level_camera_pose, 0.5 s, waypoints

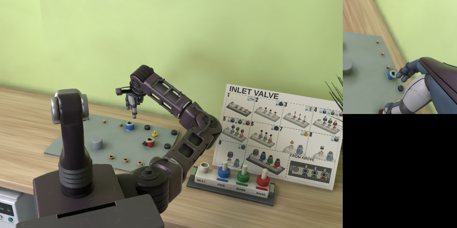R -107 705 1203, 0 100 0, -31 0 95, 50, tips 12 8 104, 20 70 105, 5 71 105, -9 34 56, -18 33 50. Base. Camera 877, 2 51 86, 100 -5 0
R473676551500600500469500595050t500500500i500500500m500500500r500500500l500500500 B500500500

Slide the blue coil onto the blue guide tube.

R472676558497600502485497599047t500501500i500498500m500498500r501500500
